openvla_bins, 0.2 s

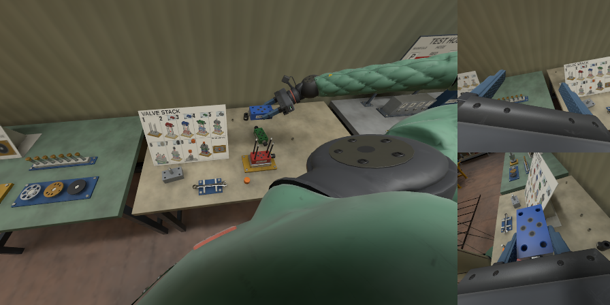R 159 -185 697, -83 38 40, -9 -80 59, 54. L -639 -28 279, -3 -60 80, 94 26 23, 110. Base. Head -35 54. Camera 738, 0 -59 -81

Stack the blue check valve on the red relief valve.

137 170 123 129 126 127 102 128 128 128 128 128 128 255 128 128 128 128 128
